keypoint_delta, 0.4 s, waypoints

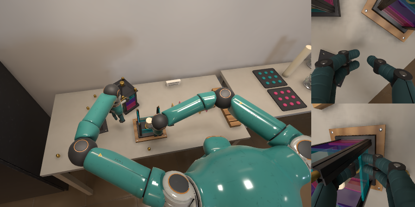R 29 871 464, -4 94 35, 17 35 -92, 0, tips 0 -11 146, 12 6 145, -12 6 145. L -182 830 502, 0 100 0, 65 0 -76, 13, tips 0 16 145, 12 -14 146, -12 -14 146. Base. Camera 953, 2 80 59, 100 -3 0

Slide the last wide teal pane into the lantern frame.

R500526498499499504499499504t500529483i500481490m500480490 L500500500497500504503500497t500499500i500501500m500500500 B500500500
